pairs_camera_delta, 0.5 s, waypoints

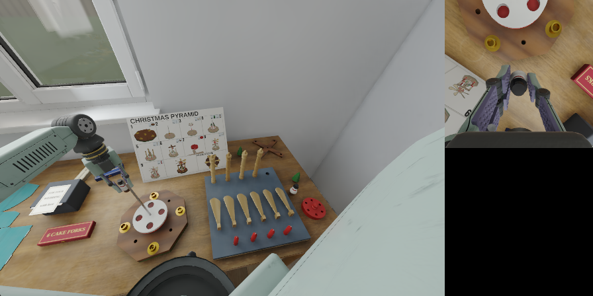R -374 139 557, 16 80 57, -64 53 -56, 26. Base. Head -35 43. Camera 599, 0 -73 -68

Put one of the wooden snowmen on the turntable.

position x=+86 y=+25 z=-37 rotation rx=-0.5 ry=+11.4 rz=+10.1 grip=-6 | base forward=+0 left=+0 turn_left=+0.0
